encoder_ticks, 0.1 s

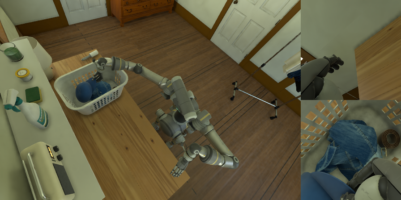R joints 134 68 -81 47 -88 85 -28, 727 -634 284, 88 10 -47, -46 -6 -89, 0, tips 14 31 104, 17 41 105, 4 38 103, -10 38 100, -23 44 91. L joints 146 89 -92 141 64 -85 66, 564 323 270, 16 5 -99, -95 -26 -17, 81, tips 13 31 89, 18 -110 89, 3 -111 90, -11 -111 87, -25 -104 72. Torso joints 125. Camera 896 205 1347, -39 -33 -86, -80 58 14
3567,2827,1129,2585,1041,3011,1727,0,14,31,104,17,41,105,4,38,103,-10,38,100,-23,44,91,3715,3056,1000,3650,2781,1085,2802,81,13,31,89,18,-110,89,3,-111,90,-11,-111,87,-25,-104,72,125

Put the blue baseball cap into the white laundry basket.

3495,2826,1127,2585,1064,2960,1724,0,16,72,77,16,22,94,5,31,99,-9,36,98,-23,44,91,3714,3057,1000,3650,2780,1085,2802,81,13,31,89,18,-110,89,3,-111,91,-11,-111,87,-26,-105,70,125
